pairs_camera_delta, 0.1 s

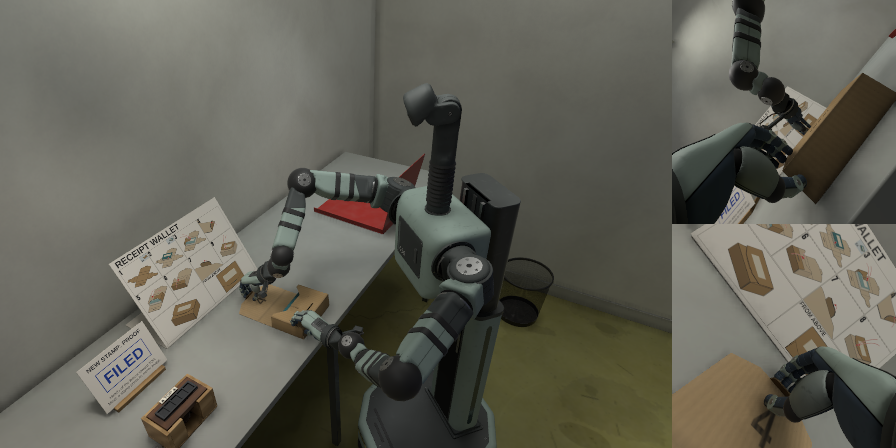R -283 239 1532, -10 79 60, -88 -35 31, 20, tips 13 25 104, 18 57 106, 3 57 106, -10 57 102. L -98 302 1376, -52 36 77, 57 82 0, 28, tips 13 -19 104, 18 -60 105, 3 -59 105, -10 -60 102. Base. Camera 1061, -3 -83 -56

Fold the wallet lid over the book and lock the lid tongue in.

R: position x=+10 y=+4 z=-4 rotation rx=-1.4 ry=+1.9 rz=-2.8 thumb thumb_x=+0 thumb_y=-2 thumb_z=+0 index index_x=+0 index_y=-2 index_z=+0 middle middle_x=+0 middle_y=-1 middle_z=-1 ring ring_x=+0 ring_y=-1 ring_z=-1 | L: position x=+0 y=+1 z=+0 rotation rx=+0.0 ry=+0.0 rz=+0.0 grip=-1 thumb thumb_x=+0 thumb_y=+0 thumb_z=+0 middle middle_x=+0 middle_y=+2 middle_z=+0 ring ring_x=+0 ring_y=+0 ring_z=+0 | base forward=+0 left=+0 turn_left=+0.0
